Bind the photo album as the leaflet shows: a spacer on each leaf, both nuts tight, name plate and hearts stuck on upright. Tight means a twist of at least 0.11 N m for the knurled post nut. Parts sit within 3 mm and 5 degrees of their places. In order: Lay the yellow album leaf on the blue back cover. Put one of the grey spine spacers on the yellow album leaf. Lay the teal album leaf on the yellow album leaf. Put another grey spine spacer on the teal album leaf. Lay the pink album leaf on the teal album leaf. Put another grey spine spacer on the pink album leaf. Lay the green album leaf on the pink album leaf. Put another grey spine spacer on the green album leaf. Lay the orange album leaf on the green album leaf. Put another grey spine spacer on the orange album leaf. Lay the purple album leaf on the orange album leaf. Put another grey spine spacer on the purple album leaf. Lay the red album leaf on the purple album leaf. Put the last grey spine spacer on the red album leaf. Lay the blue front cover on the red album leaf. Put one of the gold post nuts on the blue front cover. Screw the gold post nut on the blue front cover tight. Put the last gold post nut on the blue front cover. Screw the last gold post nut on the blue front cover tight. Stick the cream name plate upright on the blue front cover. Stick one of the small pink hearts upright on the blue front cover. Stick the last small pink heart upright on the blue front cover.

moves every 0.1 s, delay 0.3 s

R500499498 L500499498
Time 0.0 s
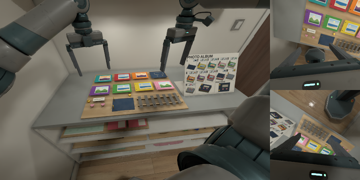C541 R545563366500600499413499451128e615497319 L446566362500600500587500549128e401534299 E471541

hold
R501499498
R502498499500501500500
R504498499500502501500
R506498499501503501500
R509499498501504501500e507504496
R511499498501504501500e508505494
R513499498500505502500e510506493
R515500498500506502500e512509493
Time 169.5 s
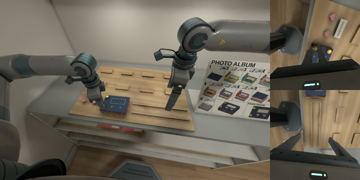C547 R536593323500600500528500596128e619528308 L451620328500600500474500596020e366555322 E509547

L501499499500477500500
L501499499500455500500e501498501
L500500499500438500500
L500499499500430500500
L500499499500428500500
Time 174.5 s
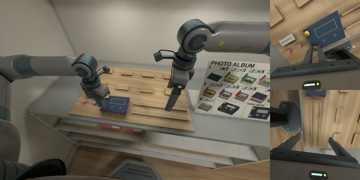C547 R536594323500600500528500596128e619528308 L451621328500600500583500444020e367555323 E509547

L500499499500574500500
L500499499500574500500
L500499499500574500500e500500500
L500499499500574500500
L500499499500574500500
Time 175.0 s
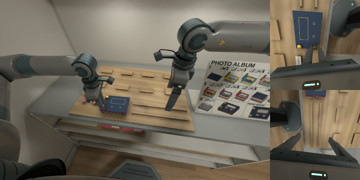C547 R536593323500600500528500596128e619528308 L451620328500600500505500400020e367555322 E509547

L500499499500574500500
L500499499500575500500e500499500
L500499499500575500500
L500499499500574500500
L500499499500574500500
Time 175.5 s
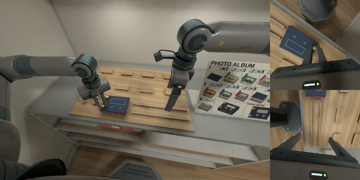C547 R536594323500600500528500596128e619528308 L451621328500600500412500453020e366556322 E509547

L501499499500574500500
L501499499500574500500
Re499501500 L501499499500574500500e501498501
L501499499500571500500
L501499499500552500500
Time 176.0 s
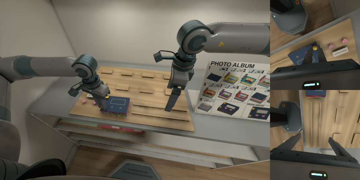C547 R536594323500600500528500596128e619529308 L451621328500600500414500551020e366556322 E509547

hold
hold
hold
hold
hold
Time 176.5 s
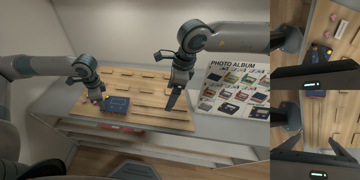C547 R536594323500600500528500596128e619528308 L451621328500600500472500596020e367555322 E509547

L500499499500500500514
L500499499500500500510
hold
hold
L501499499500497500500
L501499499500478500500
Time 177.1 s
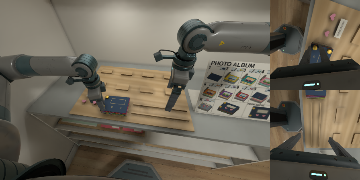C547 R536594323500600500528500596128e619528308 L451621328500600500473500596030e367555322 E509547

L501499499500455500500
L500499499500438500500
L500499499500430500500e500499500
L500499499500427501500
L500499499500426501500
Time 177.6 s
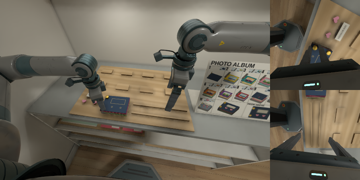C547 R536594323500600500528500596128e619528308 L451621328500600500455500589030e367555322 E509547

L501499499500426500500
L501499499501426500500
L500499499500426500500e501499500
L500499499500426500500
L500499499500426500500
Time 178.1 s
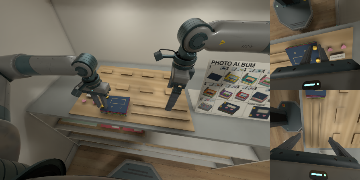C547 R536593323500600500528500596128e619528308 L451620328500600499401500511030e367555322 E509547

L501499499500426500500
L501499499500426500500
L501499499500426500500e501499501
L500499499500426500500
L500499499500426500500
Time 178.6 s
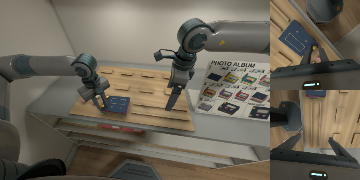C547 R536593323500600500528500596128e619528308 L451621328500600500431500427030e366555322 E509547

L500499499500426500500
L500499499500426500500e501498501
L501499499500426500500
L501499499500426500500
L501499499499426500500
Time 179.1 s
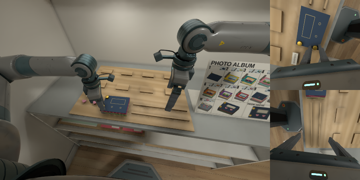C547 R536594323500600500528500596128e619528308 L451621328500600500536500407030e366555322 E509547

L500499499499426500500
L500500499500426500500
L500500499500426500500e499498500
L501499499500425500500
L501499499500425500500
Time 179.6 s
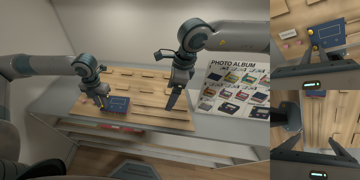C547 R536593323500600500528500596128e619528308 L451620328500600500599500483030e367555323 E509547

L500499499500426500500
L500499499500430500500
L500499499501449500500
L501499499501470500500
hold
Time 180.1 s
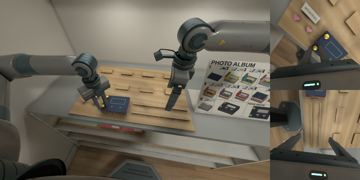C547 R536593323500600500528500596128e619528308 L451620328500600500565500576030e367554323 E509547

L501499499500496500484
hold
hold
hold
L500499499500504500492
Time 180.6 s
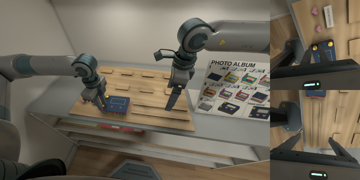C547 R536593323500600500528500596128e619528308 L451620328500600500525500597029e367555323 E509547

L500499499500523500500
L500499499500545500500e500498500
L500499499500562500500
L500499499500570500500
L500499499500573500500
L500499499500574500500
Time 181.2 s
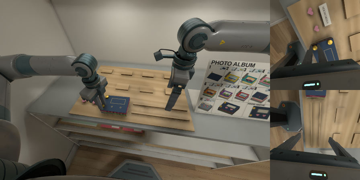C547 R536593323500600500528500596128e619528308 L451620328500600500537500593020e367555323 E509547

L500499499500574500500e501500500
L500499499500574500500
L500499499500574500500
L500499499500574500500
L500499499500574500500e500499500
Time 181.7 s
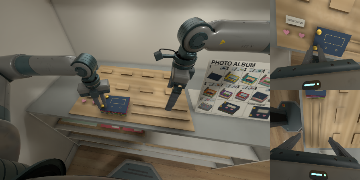C547 R536593323500600500528500596128e619528308 L451620328500600500598500522020e366555322 E509547

L500499499500574500500
L500499499500574500500
L500499499500574500500
L500499499500574500500
L500499499500574500500e501499501
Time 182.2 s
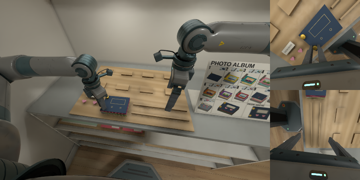C547 R536594323500600500528500596128e619528308 L451621328500600500570500428020e366555322 E509547

L501499499500574500500
L501499499500574500500
L500499499500574500500
L500499499500574500500e502500501
L500499499500575500500
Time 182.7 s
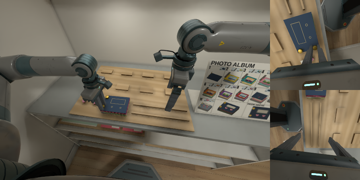C547 R536594323500600500528500596128e619528308 L451621328500600500465500406020e366555322 E509547

L500499499500575500500
L500499499500574500500
L500499499500574500500e502500501
L501499499500574500500
L501499499500574500500
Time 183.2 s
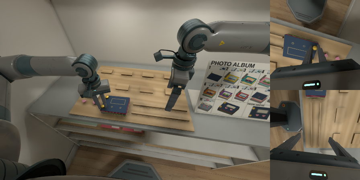C547 R536594323500600500528500596128e619528308 L451621328500600500404500472020e367555323 E509547

L501499499500574500500e500498501
L501499499500571500500
L501499499500552500500
hold
hold
